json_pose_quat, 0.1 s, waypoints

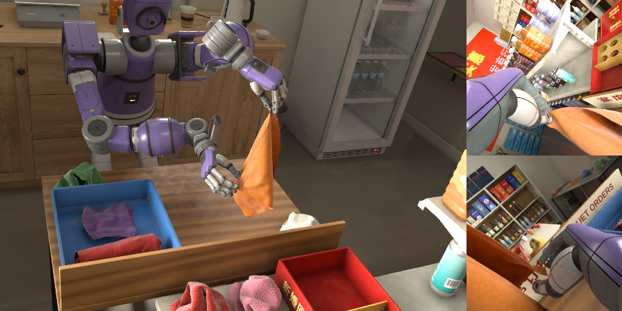R 675 145 175, 72 63 -28, 66 -75 1, 30, tips 15 25 124, 21 69 126, 4 69 125, -13 70 122. L 667 212 400, -1 46 -89, -79 -54 -27, 0, tips 16 -43 125, 21 -54 126, 4 -46 125, -12 -47 121. Base. Camera 1634 -404 927, -75 41 -52, 39 91 16
{"right": {"position": [0.675, 0.145, 0.175], "rotation": [0.210, -0.747, -0.283, -0.564], "gripper": 0.030, "thumb": [0.015, 0.025, 0.124], "index": [0.021, 0.069, 0.126], "middle": [0.004, 0.069, 0.125], "ring": [-0.013, 0.070, 0.122]}, "left": {"position": [0.667, 0.212, 0.400], "rotation": [0.211, -0.872, 0.428, 0.112], "gripper": 0.000, "thumb": [0.016, -0.043, 0.125], "index": [0.021, -0.054, 0.126], "middle": [0.004, -0.046, 0.125], "ring": [-0.012, -0.047, 0.121]}, "base": [0.000, 0.000, 0.000]}

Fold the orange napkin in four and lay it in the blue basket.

{"right": {"position": [0.683, 0.147, 0.172], "middle": [0.004, 0.068, 0.125]}, "left": {"position": [0.667, 0.211, 0.400], "rotation": [0.212, -0.871, 0.429, 0.110], "thumb": [0.017, -0.062, 0.117], "index": [0.020, -0.041, 0.121], "middle": [0.004, -0.042, 0.123]}, "base": [0.000, -0.001, 0.000]}
